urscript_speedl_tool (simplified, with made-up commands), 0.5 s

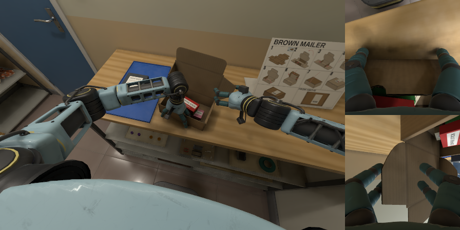R 220 416 381, -25 50 83, -96 0 -28, 58, tips 18 -38 131, 19 37 131, -19 37 131, -19 -37 131. L 15 555 341, -1 100 -3, -88 0 47, 112, tips 18 66 131, 19 -66 131, -19 -67 131, -19 68 130. Base. Head 14 57. Camera 1429, 0 84 54, 100 0 0

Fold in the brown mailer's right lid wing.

right: speedl(in_tool([0.013, 0.104, -0.027, 0.00, 0.00, 0.00]), a=5)
right: rq_move(124)
right: set_thumb([0.000, 0.003, 0.000])
right: set_index([0.000, 0.000, 0.000])
right: set_middle([0.000, 0.000, 0.000])
right: set_ring([0.000, 0.000, 0.000])
left: speedl(in_tool([-0.001, 0.000, 0.000, 0.00, 0.00, 0.00]), a=5)
left: rq_move(0)
left: set_thumb([0.000, 0.000, 0.000])
left: set_index([0.000, 0.000, 0.000])
left: set_middle([0.000, 0.002, 0.001])
left: set_ring([0.000, -0.004, -0.001])
set_base([0.000, 0.000, 0.000])
set_head([0.00, 0.00])
